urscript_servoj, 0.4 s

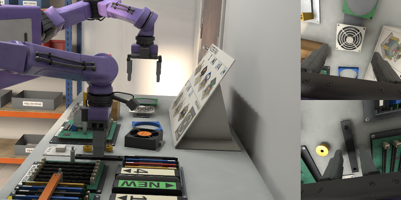R joints 94 44 74 106 62 92 19, 479 -153 27, -1 0 -100, 27 -96 0, 36. L joints 135 67 46 114 -45 -99 -6, 454 314 135, 0 -1 -100, 97 25 0, 94. Torso joints 705. Base. Camera 869 -1080 415, -26 94 -24, 96 28 4
servoj([1.6468, 0.7628, 1.3002, 1.8439, 1.0898, 1.6113, 0.3241]) # right
rq_move(157) # right
servoj([2.3532, 1.1724, 0.8078, 1.9874, -0.7933, -1.7225, -0.1005]) # left
rq_move(0) # left
set_torso([0.705])
set_base([0.000, 0.000, 0.0000])

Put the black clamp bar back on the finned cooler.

servoj([1.6306, 0.7610, 1.2923, 1.8421, 1.0725, 1.5911, 0.3467]) # right
set_base([0.000, 0.000, -0.0002])
